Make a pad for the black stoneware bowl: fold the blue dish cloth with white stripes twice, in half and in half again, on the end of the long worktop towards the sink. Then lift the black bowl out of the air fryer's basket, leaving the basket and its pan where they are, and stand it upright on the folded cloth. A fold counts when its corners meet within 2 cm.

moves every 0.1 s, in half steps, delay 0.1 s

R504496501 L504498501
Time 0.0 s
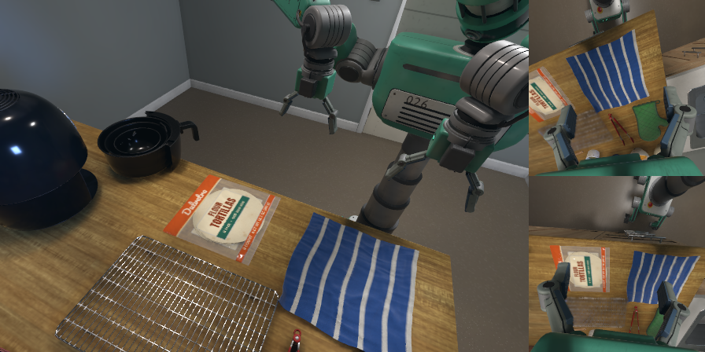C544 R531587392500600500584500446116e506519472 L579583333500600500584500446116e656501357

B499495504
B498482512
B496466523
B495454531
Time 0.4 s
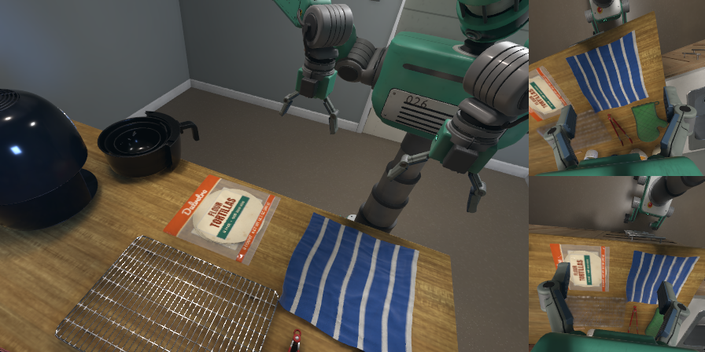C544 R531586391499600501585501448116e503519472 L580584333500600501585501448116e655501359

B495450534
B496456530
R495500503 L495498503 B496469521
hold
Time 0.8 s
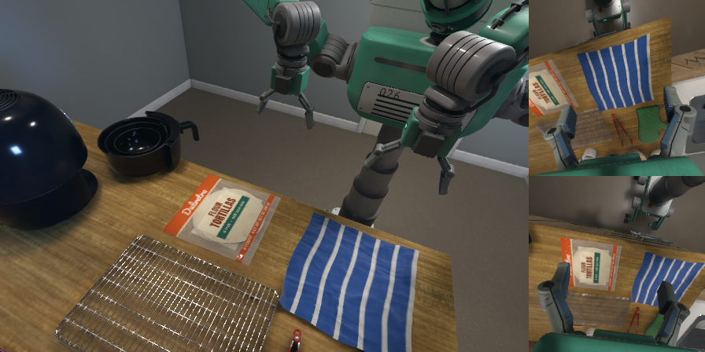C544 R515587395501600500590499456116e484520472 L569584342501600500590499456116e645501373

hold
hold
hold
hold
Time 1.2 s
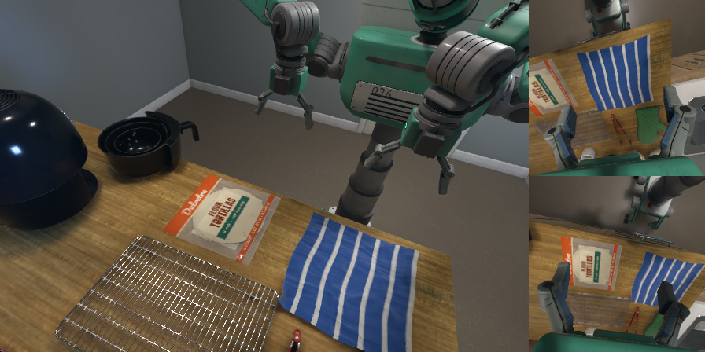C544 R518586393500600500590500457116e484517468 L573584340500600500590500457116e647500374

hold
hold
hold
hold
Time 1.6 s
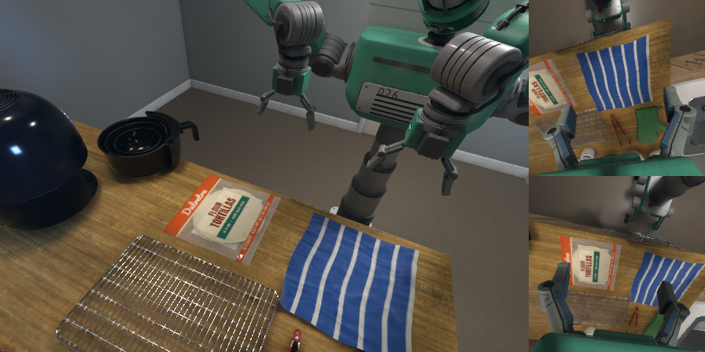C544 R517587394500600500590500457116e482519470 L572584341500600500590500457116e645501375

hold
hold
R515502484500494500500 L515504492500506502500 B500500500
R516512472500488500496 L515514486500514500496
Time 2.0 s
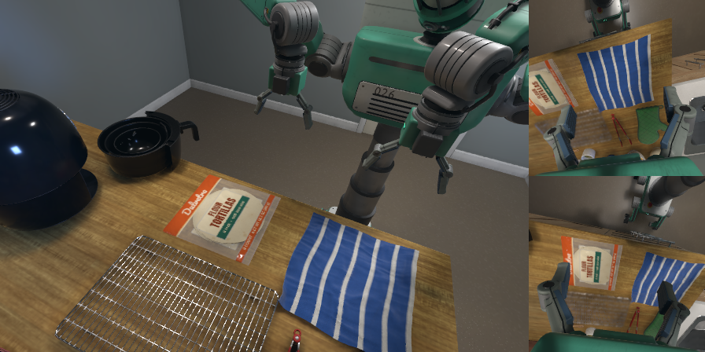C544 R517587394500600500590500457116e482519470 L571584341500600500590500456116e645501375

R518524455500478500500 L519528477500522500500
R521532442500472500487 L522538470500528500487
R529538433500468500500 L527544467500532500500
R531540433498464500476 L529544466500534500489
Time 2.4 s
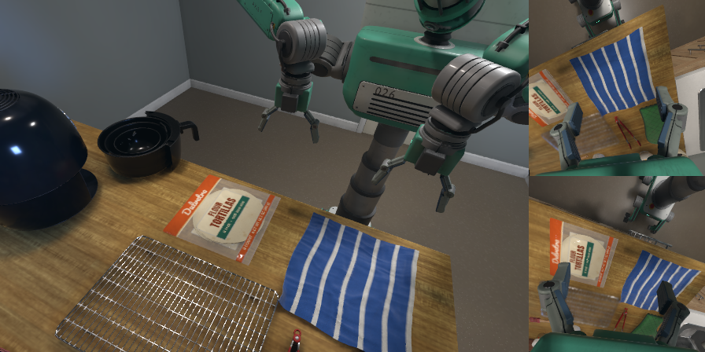C544 R520593384500600501596500473110e484518459 L575590336500600500581500441103e647503370

R530540435498464500500e510524422 L530544468500536500500
R528540438498464500487e511530423 L528544469498536500486
R525540441498464500500e512530427 L526544471498536500500
R524540443498464500486 L525544474500536500486
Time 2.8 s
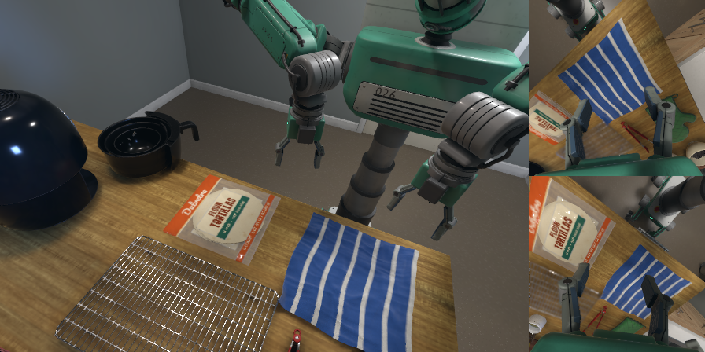C544 R526602370500600501600500499079e487522442 L580601329500600500563500422078e650507361

R523540447498464500500 L523542474500536502500
R523540451500464500486 L523542474500536502487
R522538454500464500500 L521542477500536500500
R520540456498464500490 L520544481498536500489
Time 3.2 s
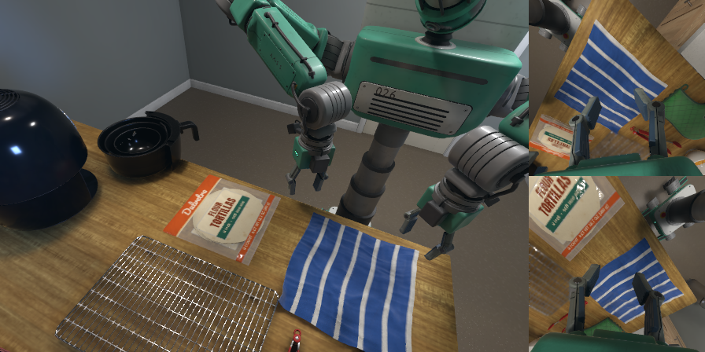C544 R530611358500600501597500526052e491527429 L584610323500600501540501408052e653512353

R519540459498464500500 L518542481498534500500
R518538463498464500494e510544456 L516540482500534500494
R517538467498464499500 L517540484500536500500
R513540470500464500500 L515542484500536500500
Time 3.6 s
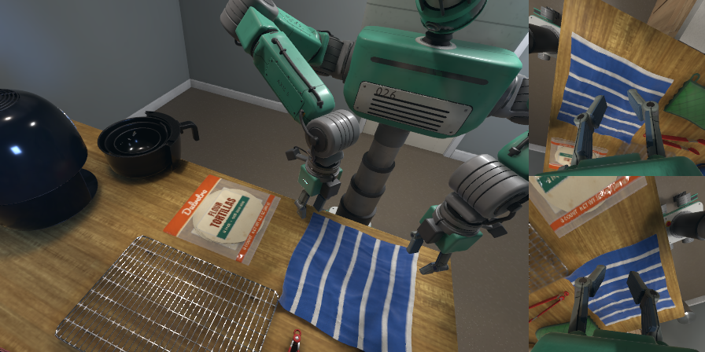C544 R534620349500600501586500551036e494535419 L588620318500600500515500401035e654518347

R514538472500464500500 L513540487498536500500
R512538474498464500500 L512540489499536502500
R511538479498464500500 L512540491500536500500e507542470
R510538483498464500500 L510538491500534500500
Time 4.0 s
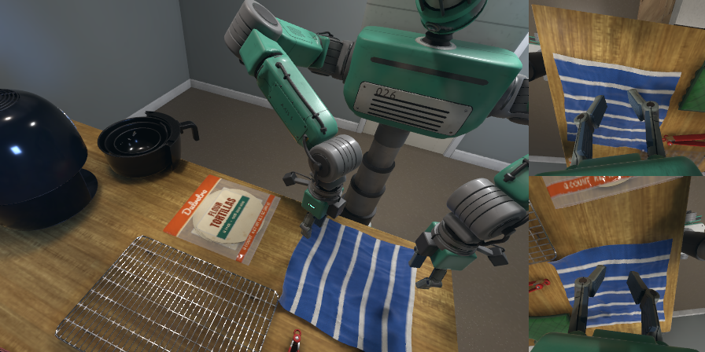C544 R536629343500600501570500572036e497542412 L590629315500600500488500401035e655525341

R509536486500466500500 L509538494500534500500
R505534488500468500500e504540481 L507536496500534500500
R504532493498472500500 L506534499500528500500
R503532497498478500500 L503530497499522502500
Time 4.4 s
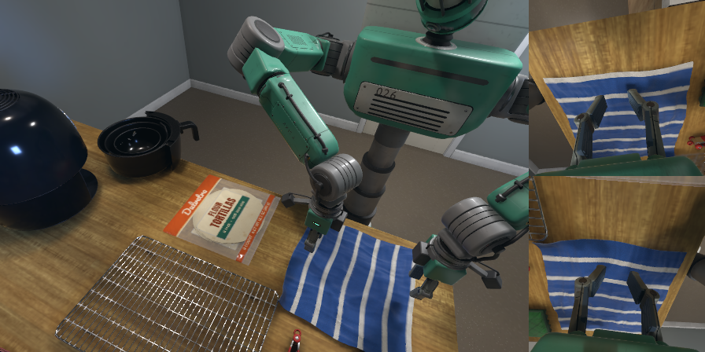C544 R538638340500600501550500587036e499549408 L591638314500600501464501407035e656532336

R504530499500488500500 L502530500
R502526500500496500500 L502526501500504500500
R502516501 L502516501
hold
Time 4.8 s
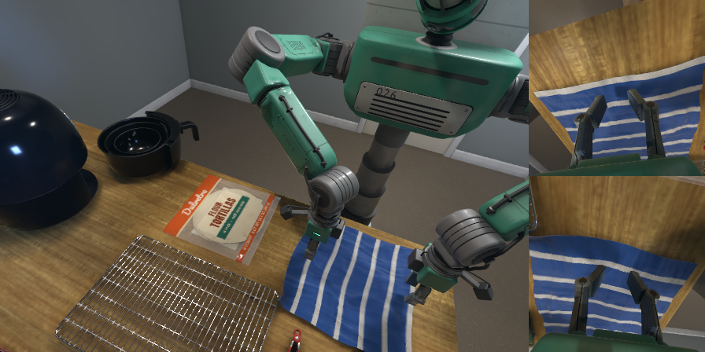C544 R538644339500600501543500590036e499553406 L592645313500600501457501410035e655536334

hold
R500494502
hold
hold
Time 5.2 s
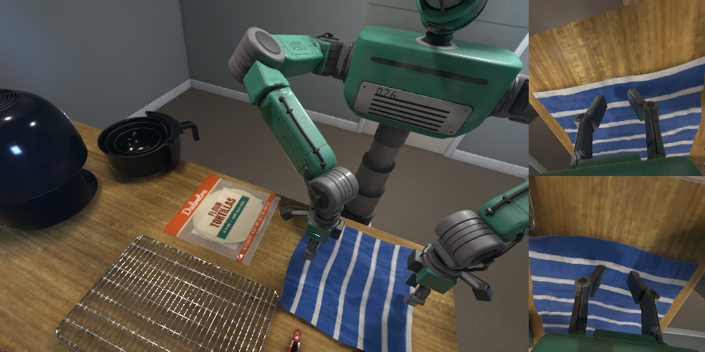C544 R538645339500600500543500590036e499554405 L592645313500600501457500410035e655537334

R502496501 L503496503
R503494503 L503494505
hold
hold
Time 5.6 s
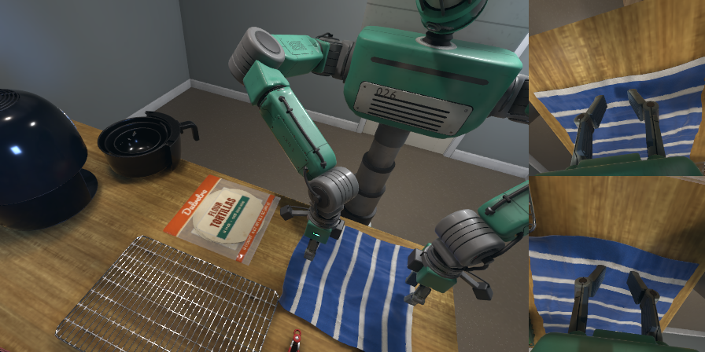C544 R538644339500600500543500590036e499553405 L592645314500600501457500410035e655537334

hold
Le503512493
Le518528481
Le534546469
Le541560464
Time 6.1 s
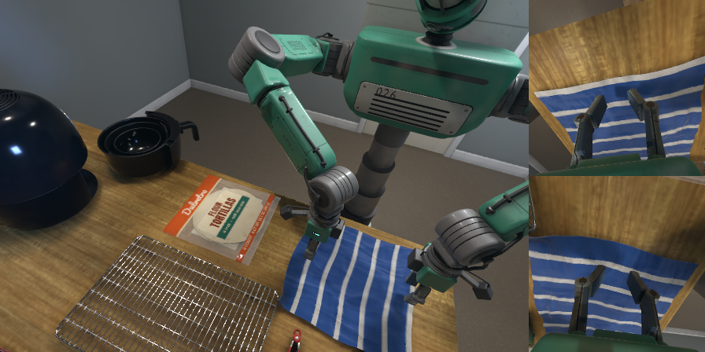C544 R538644339500600500543500590036e499553406 L592644314500600501457500410035e657538333

Le541564466
Le538570468
Le533570474
L500498502e530572479
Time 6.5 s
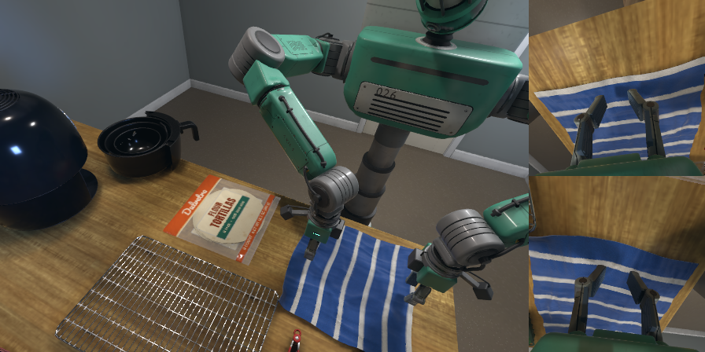C544 R538644339500600500543500590036e499553406 L592644314500600501457500410035e666550326

Le524578482
R500496502 Le525580486
Le519566492
hold
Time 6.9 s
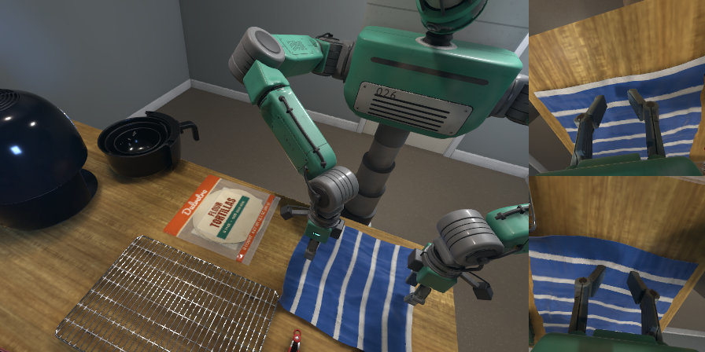C544 R538644339500600500543500590036e499553406 L592644314500600501457500410035e673565322

hold
hold
hold
hold
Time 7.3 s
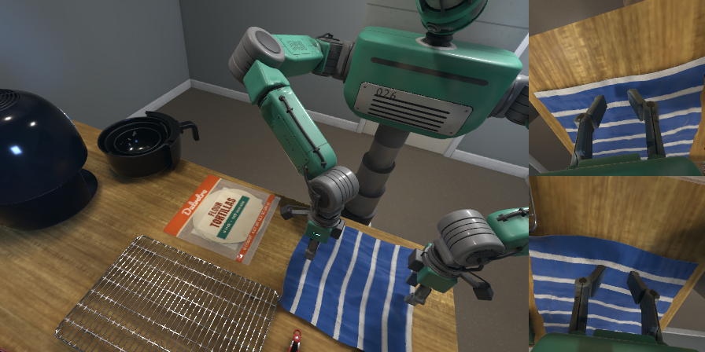C544 R538644339500600500543500590036e499553406 L592644314500600501457500410035e674569322

R499504502 L499502502
R496518499500498500500 L496514501498498500500
R493528497 L494524499
R493530497 L496528499
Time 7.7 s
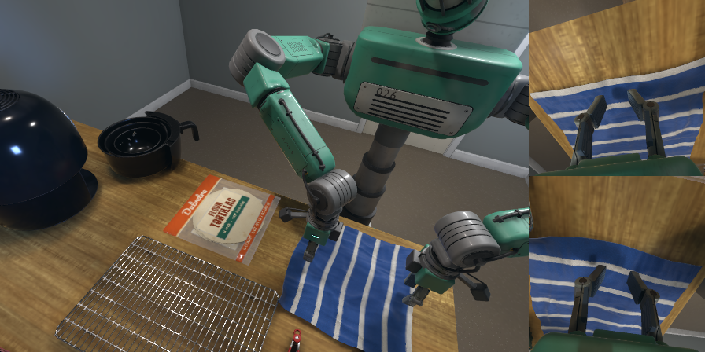C544 R537647339500600500542500591036e499554405 L591647313500600500458500409035e673569322

R496520501 L499526502
R499510502 L501518504
R500502502498500500500 L500510502
L500506502
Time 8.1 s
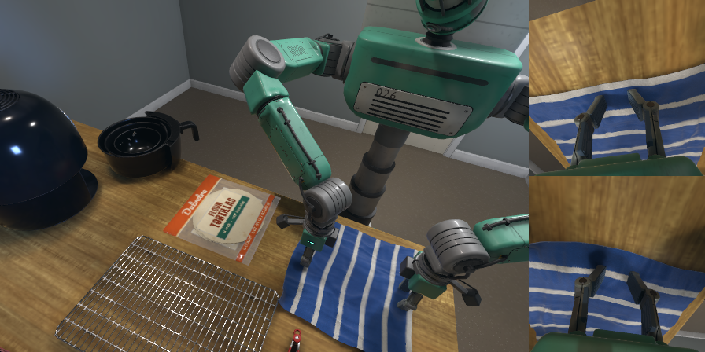C544 R537651338500600500542500591036e500557404 L591652313500600500458500409035e672572322

L500506502
R500498502 L500504502
L500506502500498498497
R500500502 L500506502500498498508
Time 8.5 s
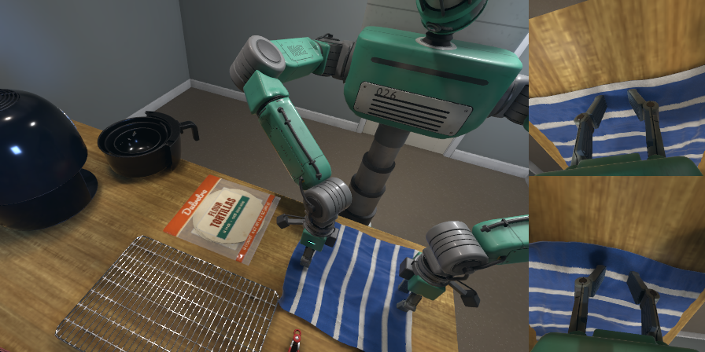C544 R537651338500600500542500591036e500557404 L591653313500600500458500409035e671572322

L500506502500500500500
hold
hold
hold
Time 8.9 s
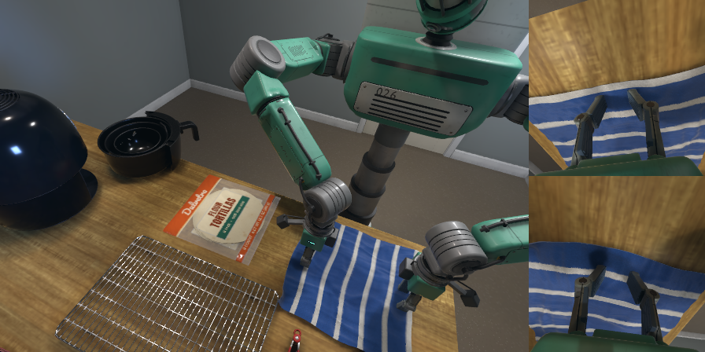C544 R537652338500600500542500591036e500558404 L591653313500600500458500409035e671572322

hold
hold
hold
R497502503 L499504506
R495508503500498500490 L496504507500500500490
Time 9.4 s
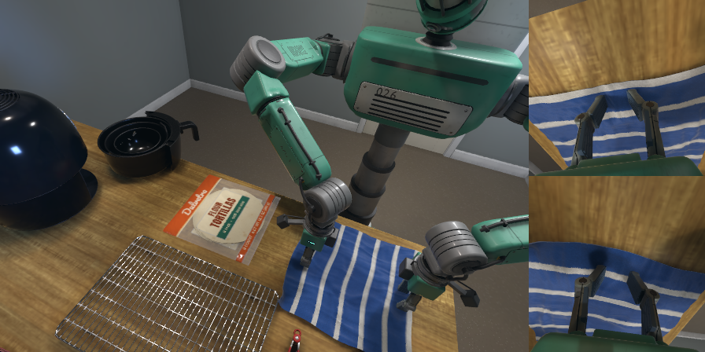C544 R537652338500600500542500591036e500558404 L591653313500600500458500409034e671572322

L497504507500500500490
R500500500500500500481 L501504504500500500490
R502500500
R504500501500500500491 L504504501500500500490
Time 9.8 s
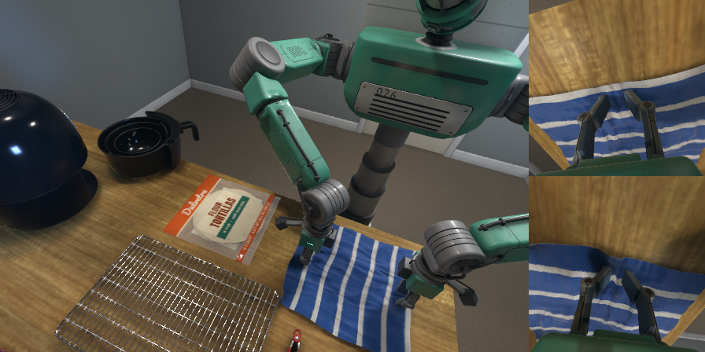C544 R536653338500600500542500591017e499558404 L590653314500600500458500409023e671572322

R506498501 L506504501500500498490
R506498501500500500495 L506504501500500498492
R504498499500500500495 L506502501500500500493
R504498499 L506502501
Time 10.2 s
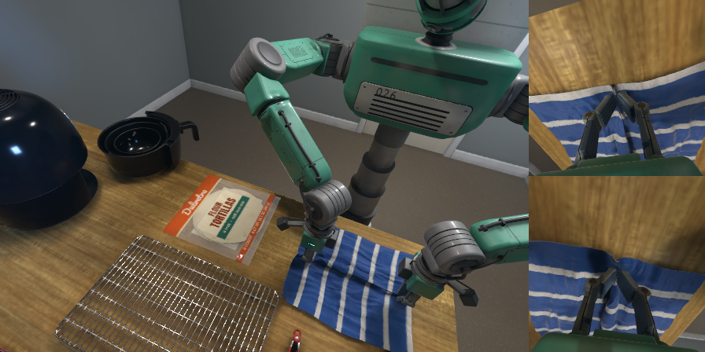C544 R537653338500600500542500591004e500558404 L590653313500600500458500409004e671572322

L506502501
R504498501 L508502500
hold
hold
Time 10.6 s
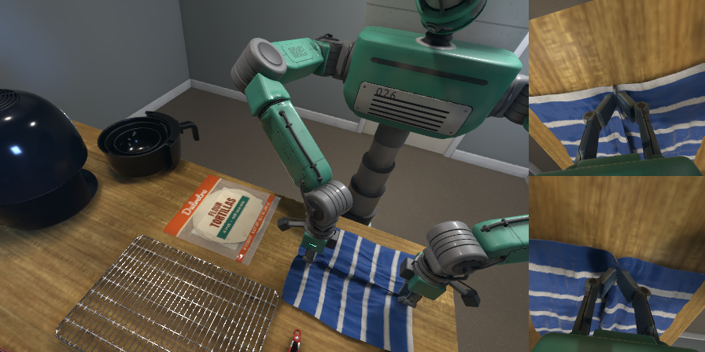C544 R537653338500600500542500591004e501558403 L591653313500600500458500409004e672572322

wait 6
R502480500 L504484499
R500458500 L504462499
R500436498 L501438498e500476500
R497424497e495472512 L499422496e502472501
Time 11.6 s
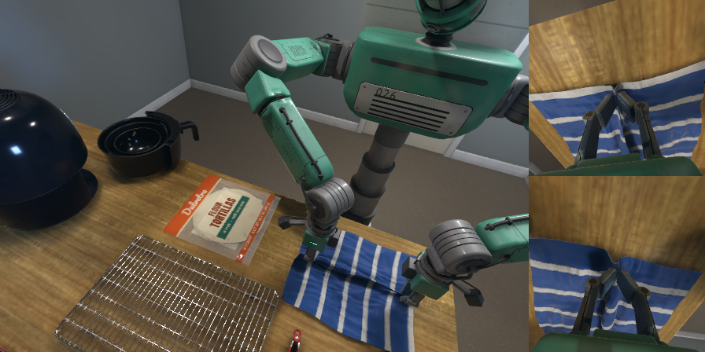C544 R537649337500600500541500591003e500556404 L591650313500600500458500409004e672570322

R494412491e496472511 L497410488e497466505
R490408486e502472510 L494408483e493464506
R486406475 L488406474e487462507
R484412469 L486412468e477468507
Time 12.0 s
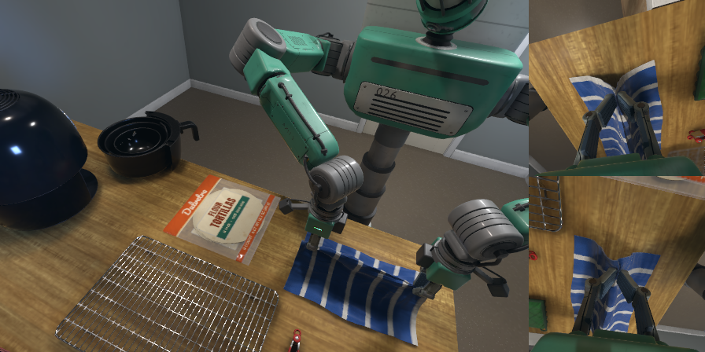C544 R536632335500600500542500591003e500548407 L591633310500600500458500409004e674562323

R483428463 L483428465e473478508
R481446461 L483446463e467488508
R483466465 L482464465e463496507
R485480473 L487480470
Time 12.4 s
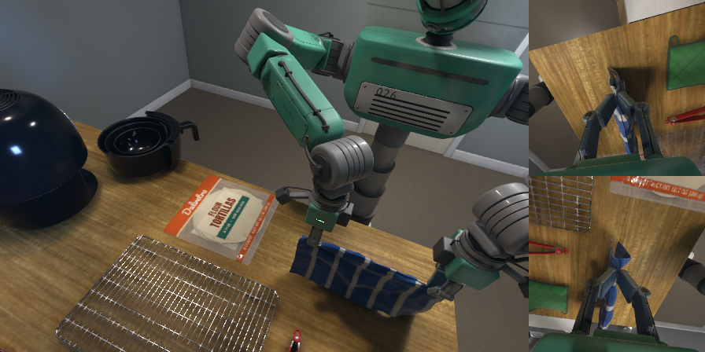C544 R532617327500600500542500591003e503544406 L587618302500600500458500409004e669556324

R492492485 L492492485
hold
hold
hold
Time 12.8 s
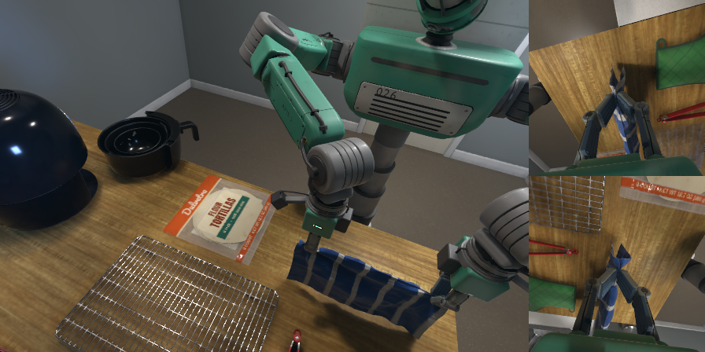C544 R530615323500600500542500591003e506545404 L585615298500600500458500409004e666556325

hold
hold
hold
hold
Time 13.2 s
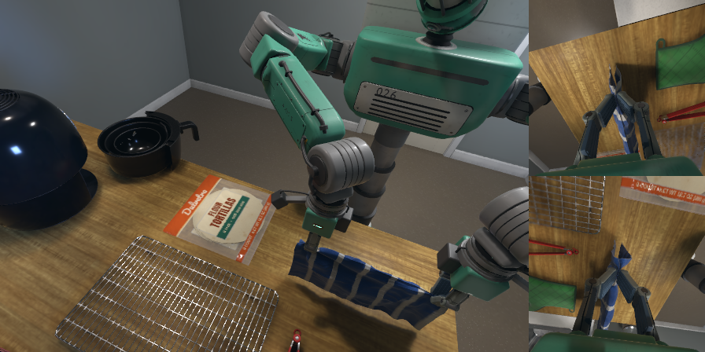C544 R530615323500600500542500591003e505545404 L585615298500600500458500409004e666556325

hold
hold
hold
hold
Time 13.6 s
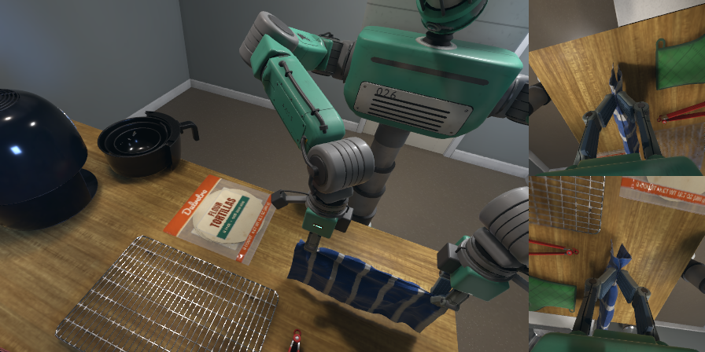C544 R530615323500600500542500591003e505545404 L585615298500600500458500409004e666556325

hold
hold
hold
hold
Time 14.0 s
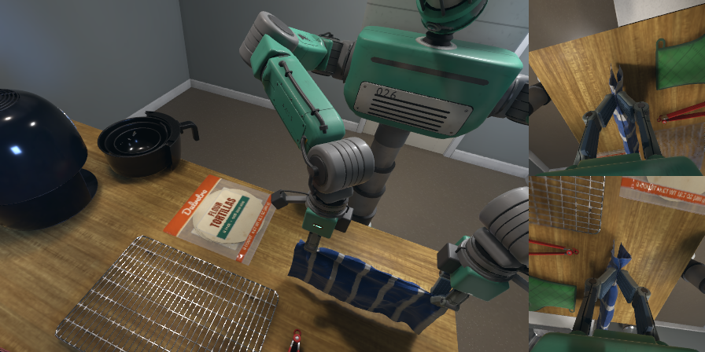C544 R530615323500600500542500591003e505545404 L585615298500600500458500409004e666556325

hold
hold
hold
hold
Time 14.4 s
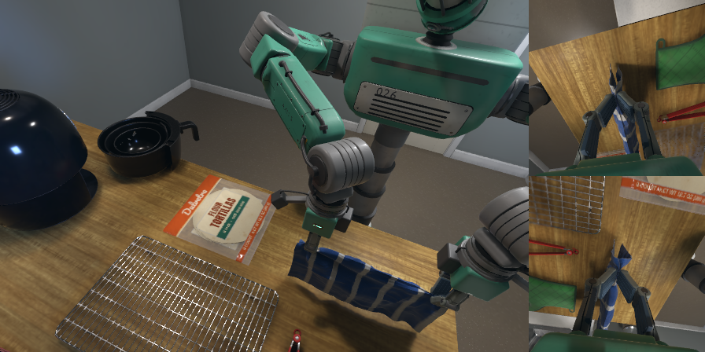C544 R530615323500600500542500591003e505545404 L585615298500600500458500409004e666556325

hold
hold
R501498506498500500500 L503498503
R507504519492502502500 L510504514492502502500
